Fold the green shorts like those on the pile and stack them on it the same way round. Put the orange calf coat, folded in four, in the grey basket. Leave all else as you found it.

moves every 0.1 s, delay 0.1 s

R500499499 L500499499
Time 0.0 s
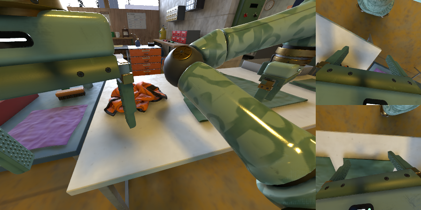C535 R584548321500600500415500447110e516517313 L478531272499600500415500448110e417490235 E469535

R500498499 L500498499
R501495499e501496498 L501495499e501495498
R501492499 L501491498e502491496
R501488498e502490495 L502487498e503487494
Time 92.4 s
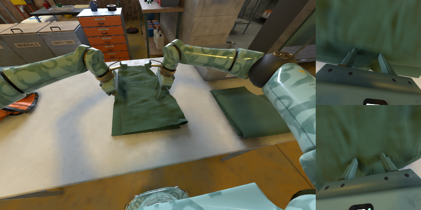C551 R500599348470595495482500598062e579542314 L459600341530595506518500402063e399541281 E490552

L500504499
R500503500 L500504499
R500504500 L500504500
R500504500500500500497 L500504500499500500497
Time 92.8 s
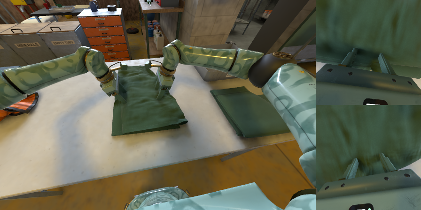C551 R500600348470595495482500598063e578542314 L459601341530595506518500402063e399542281 E490552

hold
L500504500500500500497
R500503500
R500503500500500500495 L500503499500500500497
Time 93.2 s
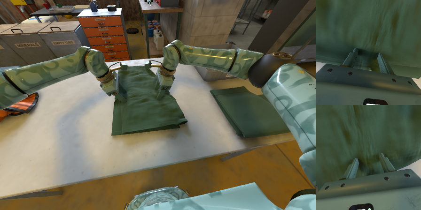C551 R500600348469595494482500598060e578542314 L459601342530595506518500402058e399542281 E490552

hold
R501504500500500500496 L500504499499500500496
hold
R500503500500500500497
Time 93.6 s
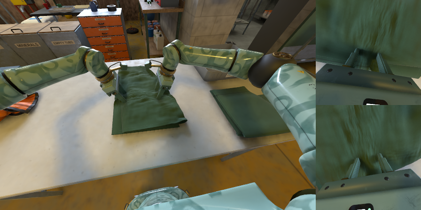C551 R500600348469595494482500598052e579542314 L459601342530595506518500402052e399542281 E490552

hold
R500504500500500500497 L500503499500500500495
hold
R501503500500500500495 L500504500499500500496
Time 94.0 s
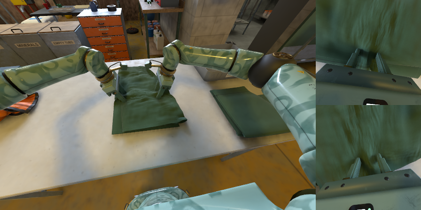C551 R500600348469595494482500598047e579542314 L459600341530595506518500402047e399542281 E490552

hold
L500504500500500500497
R500504500
R500504500500500499496 L500503499499500500497
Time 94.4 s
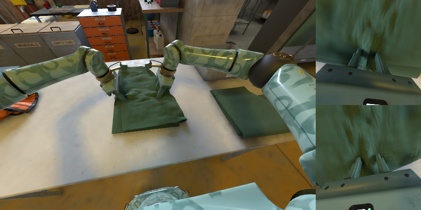C551 R500600348469595494482500598042e579542314 L459601342531595506518500402041e399542281 E490552

hold
R501504500500500500495 L500504499500500501495
hold
R501504500500500500495 L500504499499500500496
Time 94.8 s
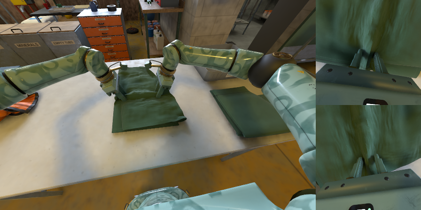C551 R500600348469595494482500598035e579542314 L460601341530595506518501402035e399542281 E490552

hold
R500503500500500499495 L500504500500500500495
hold
R501504500500500499495 L500504500499500500494
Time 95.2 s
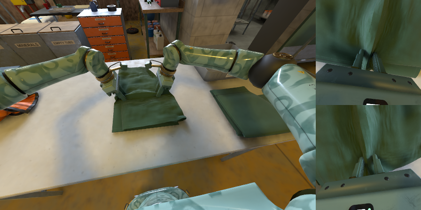C551 R500600348469595494482500598026e579542314 L459601341530595506518501402027e399542281 E490552

hold
R501504500500501500495 L500504499500500500495
hold
R500504500500500500494 L500504499499500500495
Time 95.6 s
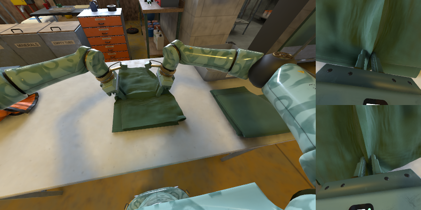C551 R500600348469595495483500598018e579542314 L459600342531595506518501402018e399542281 E490552

hold
R501504500499500499495 L500504499499500501495
hold
R501504500500500500496 L500504499500500500497
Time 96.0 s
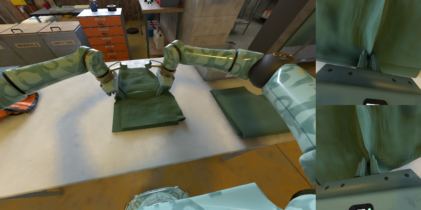C551 R500600348469595494482500598011e578542314 L459601342530595506518500402011e399541281 E490552

R501503500500500500500
R501504500500500500495
R500504500500500499495
hold
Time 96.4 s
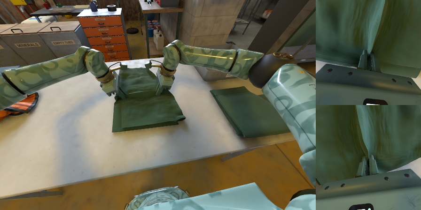C551 R500600348469595495482500598007e579542314 L460600341531595506518501402009e399542281 E490552

hold
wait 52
R501502500 L500502499
R501496500e500494497 L500497499e503494499
R501488500500501500500e498485495 L500488499e505486497
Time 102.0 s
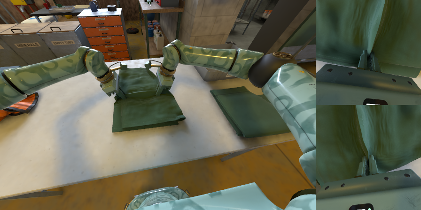C551 R500600348470595494482500598007e579542314 L459601341530595506518500402009e399541280 E490552

R501479499e497477493 L500478499e506478495
R501473498e496474493 L500472498e506474495
R500473499e496475493 L500474499e506475495
R500476500e496477493 L500477500e506477495
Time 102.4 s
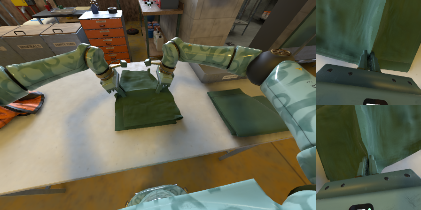C551 R499598352469595495483500598007e577542315 L459599345530595506518500402009e400542283 E490552

R500481500e496479493 L500481499e506480495
R500480500501500500500e496478493 L500479499501500500500e506479495
R500479499e495478493 L500479499e507478495
R500477499e495476493 L500477499e508476495
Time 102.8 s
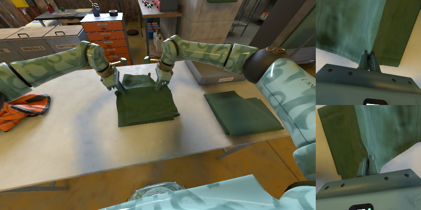C551 R498598356469595495483499598007e574541317 L458599349530595506518501402009e402541285 E490552

R501478499e494476493 L500477499e508476496
R501478500e494476493 L500478499e509476496
R500478499e493476493 L500478499e509476496
R500478499e493476494 L500478499499500500500e509476497
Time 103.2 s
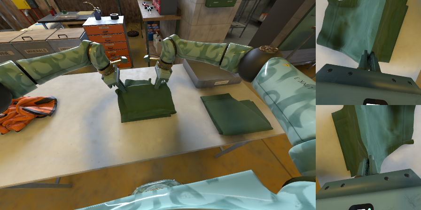C551 R497599361469595495482499598007e570540318 L457600354530595506518501402009e405540288 E490552

R500480500500500500500e493478494 L500481500e509478497
R501487500e492483495 L500487500e509483497
R500495500499500500500e494491497
hold
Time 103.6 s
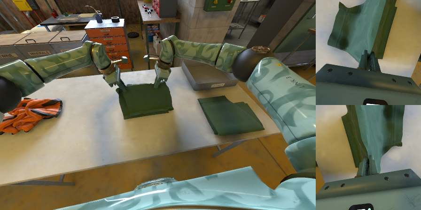C551 R497602365469595495483500598007e567541319 L457603358530595506518500402009e408541290 E490552

hold
L500498500
L500498499
hold
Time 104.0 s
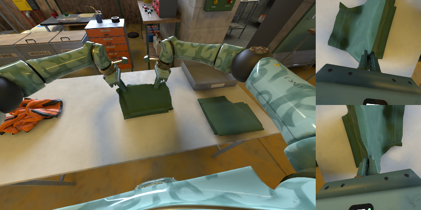C551 R497602364469595494483500598007e567541319 L457603357530595506518500402009e408541290 E490552

hold
hold
hold
R501493499502500500500 L500493499501500500500
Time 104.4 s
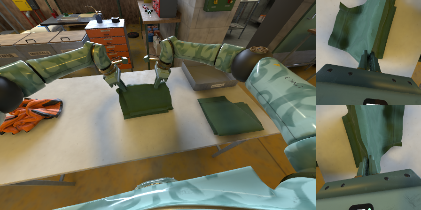C551 R497602364469595494483500598007e567541319 L456603358530595506518500402009e408541290 E490552

R501486500504500500500 L500486500503500501500
R501478502506500501500 L499477502506500501500
R500473503507500501500 L499471503508501501500
R500471505508500501500 L498469504508501501500
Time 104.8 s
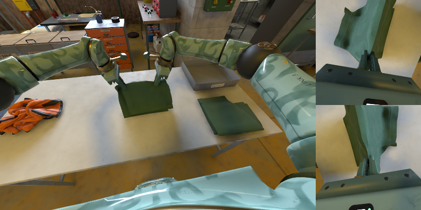C551 R497594365468595502483493598007e571536319 L456595358529595512518507402009e405537288 E490552

R500471506508499501500 L498469506508500502500
R500471508509499501500 L498470507509500502500
R499470510510500502500 L498470509510500502500
R499471512510500502500 L497470510510500502500
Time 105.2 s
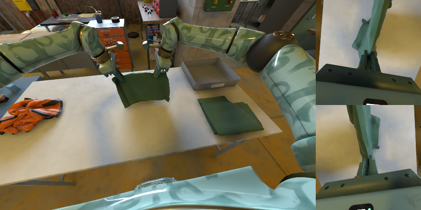C551 R496584368467594512482482597007e573532318 L456584361527594523517518403009e403532287 E490552

R499472513511500502500 L497471512510500502500
R498476514511500501500 L497475513511500502500
R498479515512500502500 L496480514512500502500
R497483516512500502500 L496483516512500502500
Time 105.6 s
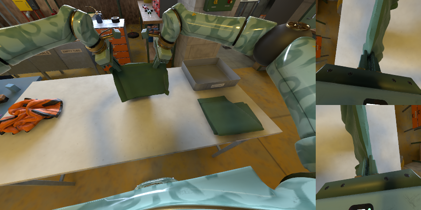C551 R496574374464590526483467593007e575527318 L455574366525590536517533407009e402528286 E490552

R497485519512500502500 L496485519512500502500
R497485522512500502500 L495486522512500502500
R496486525512500502500 L494486525512500503500
R495486527512500502500 L494487527512500503500
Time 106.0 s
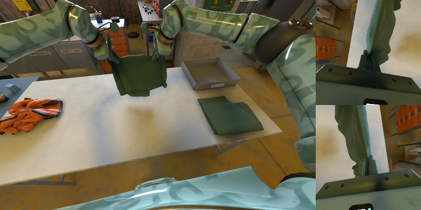C551 R494567384461582542484449585007e574526318 L453567376522582552515550415009e402527286 E490552

R495487529512500502500 L494488529512499502500
R496488530511500501500 L494489529511499502500
R496490529511500501500 L494490529510500502500
R496490529511500502500 L494491529510500502500
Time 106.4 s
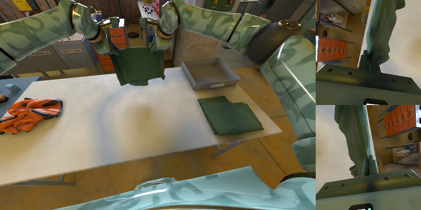C551 R492563394459575552485438577006e570527318 L451563387520575563514562422009e405527288 E490552

R495491530510500502500 L494492529510500502500
R495491530510501502500 L494492530510500502500
R495492529510501501500 L494493529510500502500
R497494524508500501500 L495495524508499501500
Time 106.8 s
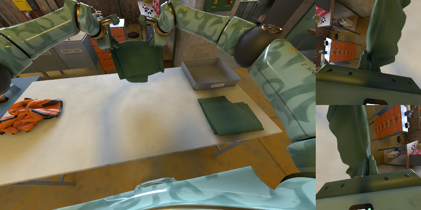C551 R489559408457565563487427567006e561529319 L448559401519565574512573432009e414530292 E490552

R498495517506500501500 L496496517506499501500
R499497509 L498498509
hold
L499500499
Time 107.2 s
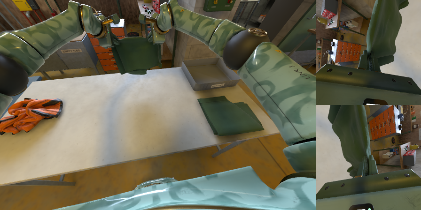C551 R488558413456562566488424564006e556531319 L448558406518561577512576436009e418531294 E490552

hold
hold
hold
hold
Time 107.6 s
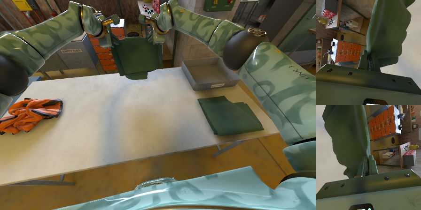C551 R488558413456561566488424563006e556531319 L448559406518561577512576436009e418531294 E490552

hold
hold
B497497500
B491491500
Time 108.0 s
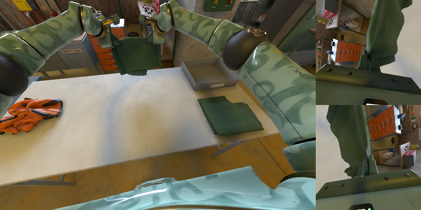C551 R488558413456561566488424563006e556531319 L448559406518561577512576436009e418531294 E490552

B483484500
B476478500
B470473500
B465468500
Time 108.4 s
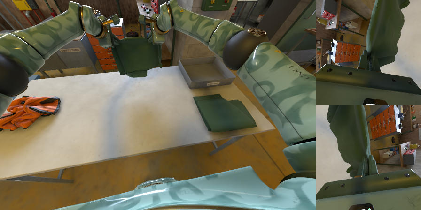C551 R488558413456562566488424563006e556531319 L448559406518561577512576436009e418531294 E490552

B461465500
B459462501
B458461501
B459462500
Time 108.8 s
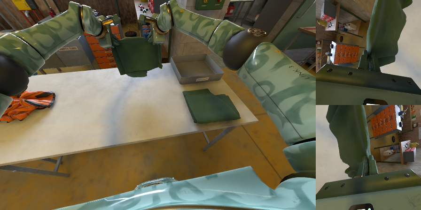C551 R488558413456561566488424563006e554531321 L448559406518561577512576436009e416531296 E490552

R501499500 B461465500
B464467500
B469471500
B475477500
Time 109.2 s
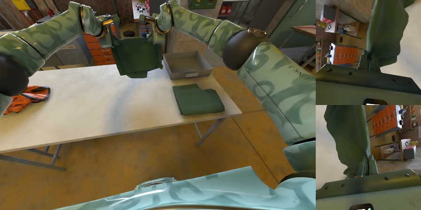C551 R488558413456561566488424563006e556531319 L448558406518561577512576436009e418531294 E490552

B482483500
B489490500
B496495500
B498494500
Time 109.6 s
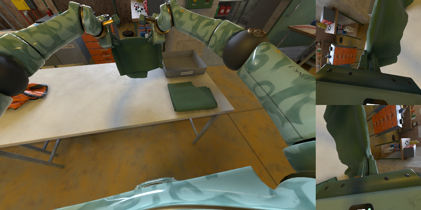C551 R488558413456561566488424563006e555531319 L448558406518561577511576436009e418531294 E490552

B498487500
B497478500
B496469500
B495461501
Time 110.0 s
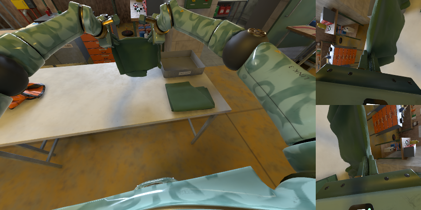C551 R488558413457561566488424563006e556531319 L448559406518561577512576436009e419531294 E490552

B494455501
B493449501
B492445501
B492442501
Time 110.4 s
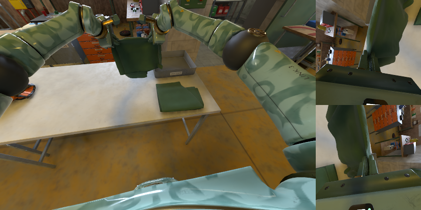C551 R488558413457562566488424563006e553531319 L448559406518561577512576436009e416531294 E490552

B492441500
B491440500
B491441501
B492443501
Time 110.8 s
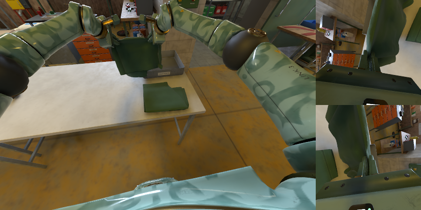C551 R488559413456561566488424564006e553531319 L448559406518561577512576436009e415531294 E490552

B493447501
B493452500
B494458500
B495465500
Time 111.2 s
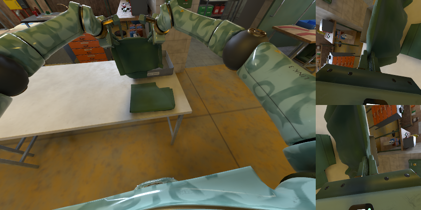C551 R488558413456561566488424564006e553531319 L448559406518561577512576436009e416531294 E490552

B496473500
B498482500
B499491500
hold
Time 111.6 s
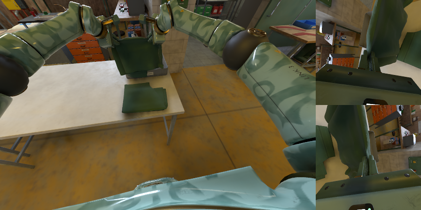C551 R488558413456561566488424563006e555531319 L447559406518561577511576436009e418531294 E490552

hold
hold
hold
R501499499500500500500 L501499499
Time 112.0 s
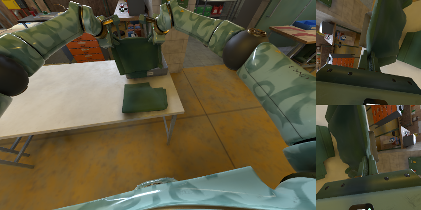C551 R488558413456561566488424563006e556531319 L448559406518561577512576436009e418531294 E490552

L500499499
hold
hold
hold
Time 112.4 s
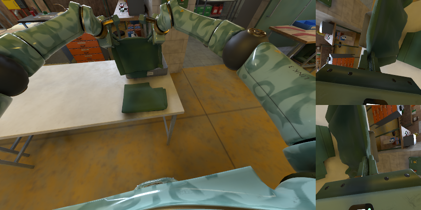C551 R488558413456562565488424564006e556531319 L448559406518561577512576436009e418531294 E490552

hold
hold
hold
hold
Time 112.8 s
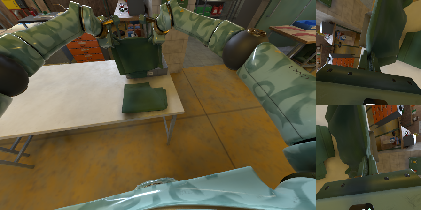C551 R488558413456562565488424564006e556531319 L448559406518561577512576436009e418531294 E490552

hold
hold
hold
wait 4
R501501501 L500501501
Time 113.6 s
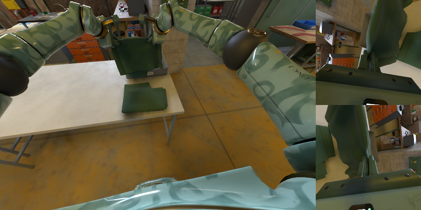C551 R488558413456562565488424564006e556531319 L448559406518561577512576436009e418531294 E490552

R502505503 L500505503
R502510503501501500500 L500510503500501500500
R502514502 L500513503
R502515500500501500500 L499515501
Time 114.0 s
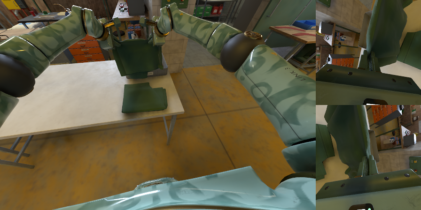C551 R489562414457561566488424563006e555532319 L448562407519562577511576436009e420533294 E490552

R502515499500501500500 L500515499
R502516497500501500500 L500515497
R502515495 L500515494
R502515492499500500500 L500514492499500500500
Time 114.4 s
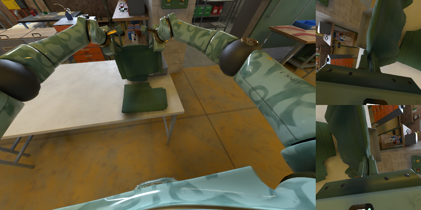C551 R489569414457562566489424564006e556536319 L448569407519562577511576436009e420536295 E490552

R502514490 L500513491
R502514490 L500514490
R503513490 L501514489
R503513489499500499500 L501513489
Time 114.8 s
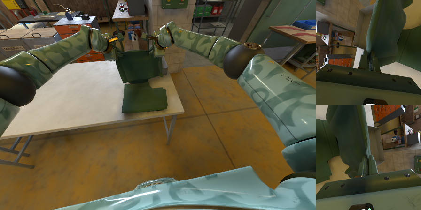C551 R490576410457562565489425565006e561539319 L449576403519562576511575435009e415540293 E490552

R503513488 L500512488499500501500
R502513488 L500512488
R503512488 L501512488499499500500
R503512488499500500500 L501513488499499500500
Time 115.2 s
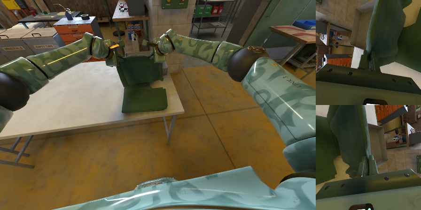C551 R490581406458563565489425565006e564540319 L449580399519563575511575434009e411541291 E490552

R503513487498500500500 L501512488499500500500
R503513486498500500500 L501512487498500500500
R503512486498500499500 L501512486
R503511486498501499500 L501511486498500500500
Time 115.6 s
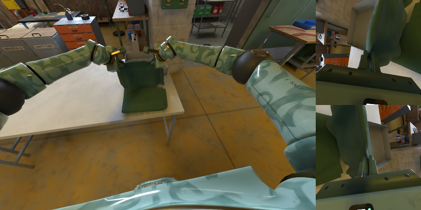C551 R491587400458565563488427568006e570543319 L450587394519565574511573433009e407543289 E490552

R503510486498501500500 L501511486498500500500
R503510485498500500500 L501510486498499500500
R504510485498500499500 L502510485498499500500
R503510485498500499500 L501510485498500500500
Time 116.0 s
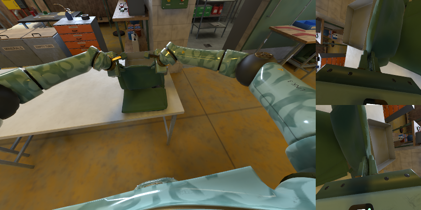C551 R492591395458567561488429570006e573544318 L451591388519567572512571431009e404545287 E490552

R503510485498500500500 L501510485498500500500
R503510485498500500500 L502509484498500500500
R503509485 L502508485498500500500
R503507487499500499500 L501507487
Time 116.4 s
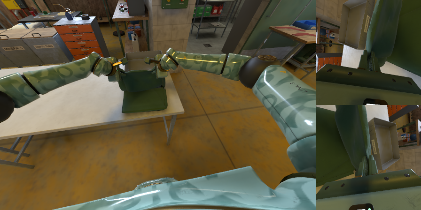C551 R493595390458569560488431571006e576546317 L452595383520569570512569429009e401546285 E490552

R502505490 L500505490
R501502495499500500500
R501500498
hold
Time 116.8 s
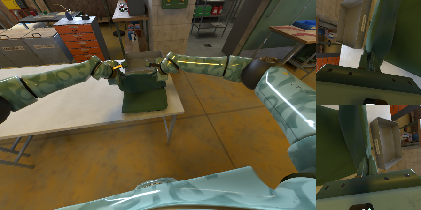C551 R493597386458569559488432572006e578546317 L453597380520569569512569428009e399547284 E490552

hold
hold
R501501497 L500502496499499500500
R502504494499501499500 L500504493
R503507490 L501507490498500500500
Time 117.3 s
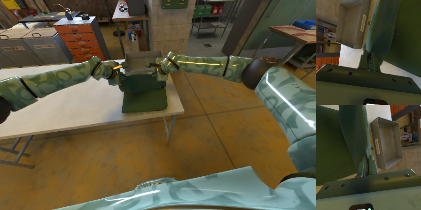C551 R494598385459570558488432573006e578547317 L453598378520570569512568428009e399547284 E490552

R503509488498500499500 L501510487498500500500
R503511486 L501512485498500500500
R502511486498500500500 L500511485498499500500
R502511486497500500500 L500511486497499500500
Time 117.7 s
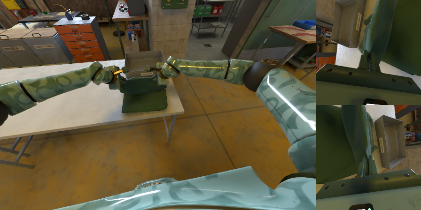C551 R494602381459571557487434574006e580548316 L454602374520571567512566426009e397548282 E490552

R503511486497500499500 L501511486497500500500
R504511486498501499500 L501511486497500500500
R503511486498501499500 L501511486
R503511486497500499500 L501511486497499499500
